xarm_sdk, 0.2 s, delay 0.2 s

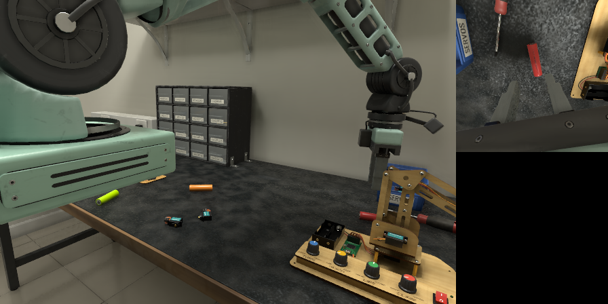R 743 -381 853, 0 1 -100, -96 -27 0, 38. Camera 94 -435 1041, 80 56 -22, 58 -81 2
arm.set_servo_cartesian([742.8, -381.4, 852.8, 180.0, 0.5, -74.1])
arm.set_gripper_position(294)

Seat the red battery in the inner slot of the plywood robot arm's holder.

arm.set_servo_cartesian([745.2, -398.5, 848.1, 180.0, -0.2, -74.9])
